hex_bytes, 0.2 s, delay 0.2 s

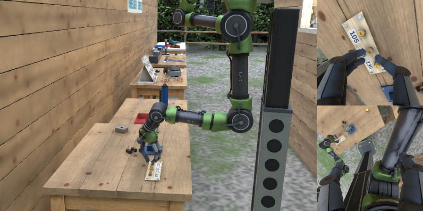R 248 -37 1784, -4 100 -1, 48 3 87, 126, tips 0 -75 146, 12 74 147, -12 74 147. L -28 637 1381, 12 99 -8, -82 14 56, 21, tips 0 19 145, 12 -19 146, -12 -19 146. Base. Camera 1544, 0 27 96, 100 -1 0

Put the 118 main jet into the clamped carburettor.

8008008008008008000008008008008008008008008008007FD80C859800800800D808008498168007D28178007D2817800800800
